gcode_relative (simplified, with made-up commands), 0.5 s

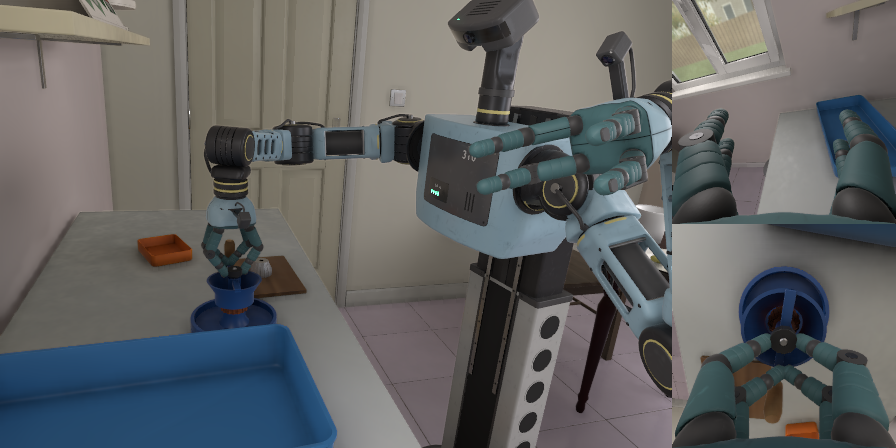R 537 -93 124, 0 1 -100, 100 2 0, 19, tips 19 -18 129, 19 17 130, -19 5 125, -19 -5 126. L 413 439 423, 97 0 -22, -6 -96 -26, 112, tips 19 66 131, 19 -66 131, -19 -66 131, -19 66 131. Base. Camera 757 735 495, -44 -84 -31, -89 44 7

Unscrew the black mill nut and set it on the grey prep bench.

T1 G91 G1 X14.6 Y15.1 Z-0.1 A0.6 B-0.3 C64.1 S3.4
T1 M100 (middle) 0.0 1.0 1.1
